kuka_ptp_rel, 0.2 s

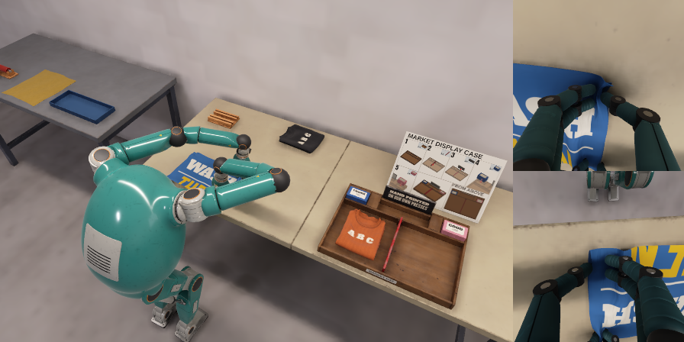R joints 109 75 -89 141 85 -68 -1, 343 -152 818, 0 11 -99, -1 99 11, 17, tips 0 -17 144, 12 17 146, -12 17 146. L joints 122 1 -89 41 -81 87 -25, 520 -154 816, 0 11 -99, 0 -99 -11, 6, tips 0 11 143, 12 -12 145, -12 -12 144. Torso joints 389. Base. Camera -584 -892 2176, 61 36 -71, 49 -87 -1

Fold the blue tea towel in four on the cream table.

R: PTP_REL {A1 -0.33, A2 0.36, A3 0.18, A4 0.15, A5 -0.15, A6 0.79, A7 -0.19}
R: GRIP(6.4)
R: SET_thumb({thumb_x 0.0, thumb_y 2.4, thumb_z -0.5})
R: SET_index({index_x 0.0, index_y -1.6, index_z -0.7})
R: SET_middle({middle_x 0.0, middle_y -1.6, middle_z -0.7})
L: PTP_REL {A1 0.15, A2 -0.39, A3 -0.27, A4 -0.61, A5 -0.06, A6 0.68, A7 -0.24}
L: GRIP(0.8)
L: SET_thumb({thumb_x 0.0, thumb_y -1.5, thumb_z 0.1})
L: SET_index({index_x 0.0, index_y 1.1, index_z 0.1})
L: SET_middle({middle_x 0.0, middle_y 1.5, middle_z 0.0})
